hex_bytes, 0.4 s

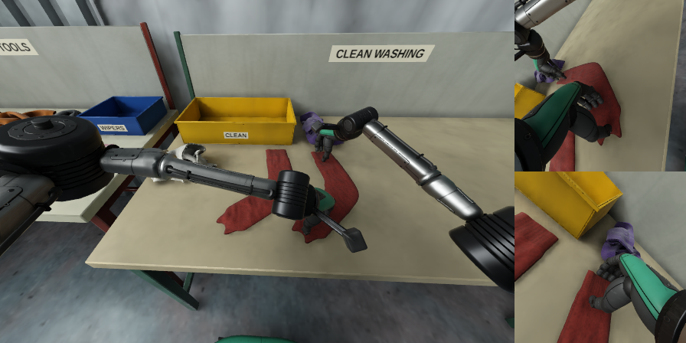R 241 399 527, -1 100 4, -6 -4 100, 46, tips 15 17 124, 21 77 125, 4 78 125, -12 78 122, -28 80 109. L 143 399 234, 3 100 2, -74 4 -67, 46, tips 15 -16 124, 21 -77 125, 4 -77 125, -13 -79 122, -28 -80 109. Base. Head 3 32. Camera 1236, -1 68 73, 100 1 0

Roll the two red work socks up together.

80180181F80080080083080080080080080080080080080080080080080080080080080181C7FF80080D83F800800800800800800800800800800800800800800800800800800800800
